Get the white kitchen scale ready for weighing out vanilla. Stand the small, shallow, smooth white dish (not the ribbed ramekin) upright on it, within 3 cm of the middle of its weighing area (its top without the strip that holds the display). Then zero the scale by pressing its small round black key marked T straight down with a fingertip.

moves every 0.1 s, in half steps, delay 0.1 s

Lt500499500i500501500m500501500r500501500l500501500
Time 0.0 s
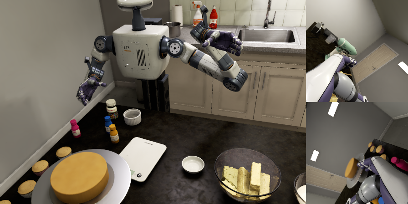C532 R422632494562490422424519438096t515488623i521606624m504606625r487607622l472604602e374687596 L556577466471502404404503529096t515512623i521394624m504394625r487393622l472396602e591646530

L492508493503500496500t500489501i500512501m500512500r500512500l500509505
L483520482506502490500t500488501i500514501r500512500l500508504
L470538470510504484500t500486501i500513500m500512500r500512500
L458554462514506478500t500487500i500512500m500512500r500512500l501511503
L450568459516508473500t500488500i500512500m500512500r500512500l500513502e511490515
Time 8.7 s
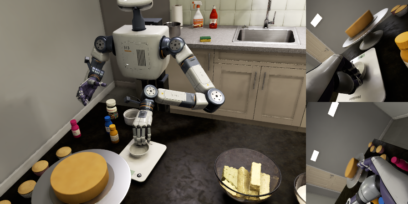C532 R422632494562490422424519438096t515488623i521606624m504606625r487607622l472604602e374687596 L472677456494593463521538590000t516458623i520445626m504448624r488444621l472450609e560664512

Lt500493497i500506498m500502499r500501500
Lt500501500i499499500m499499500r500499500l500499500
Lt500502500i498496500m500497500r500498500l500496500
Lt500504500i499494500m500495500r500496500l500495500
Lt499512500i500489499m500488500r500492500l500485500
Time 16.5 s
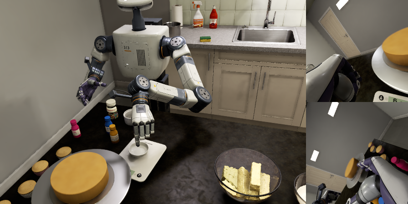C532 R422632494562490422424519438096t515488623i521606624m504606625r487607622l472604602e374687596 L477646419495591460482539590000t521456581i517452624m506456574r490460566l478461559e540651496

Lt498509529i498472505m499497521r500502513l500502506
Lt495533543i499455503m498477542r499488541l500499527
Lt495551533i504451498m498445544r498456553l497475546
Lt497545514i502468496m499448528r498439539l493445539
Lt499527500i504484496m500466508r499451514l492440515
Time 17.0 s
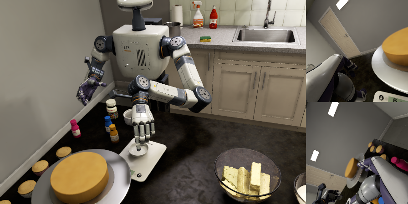C532 R422632494562490422424519438096t515488623i521606624m504606625r487607622l472604602e374687596 L477646419495591460482539590081t515501625i519400626m504411625r488422622l474438607e540652496

Lt500511498m500483500r500472499l498463498
Lr500488498l501482493
Lr500494499l502492496
hold
hold
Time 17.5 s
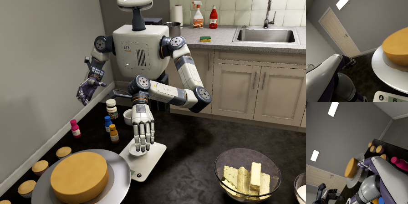C532 R422632494562490422424519438096t515488623i521606624m504606625r487607622l472604602e374687596 L477646419495591460482539590096t515512623i521394624m504394626r488394622l472396602e540652496

hold
hold
hold
hold
hold
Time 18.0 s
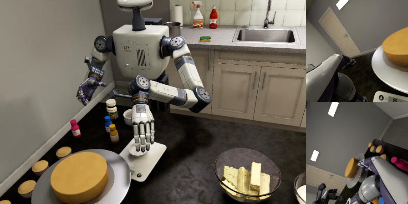C532 R422632494562490422424519438096t515488623i521606624m504606625r487607622l472604602e374687596 L477646419495591460482539590096t515512623i521394624m504394625r488393622l472396602e540651496

hold
hold
hold
hold
hold
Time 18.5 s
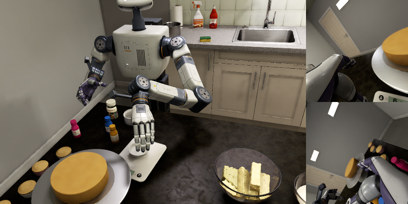C532 R422632494562490422424519438096t515488623i521606624m504606625r487607622l472604602e374687596 L477646419495591460482539590096t515512623i521394624m504394625r488393622l472396602e540651496

done
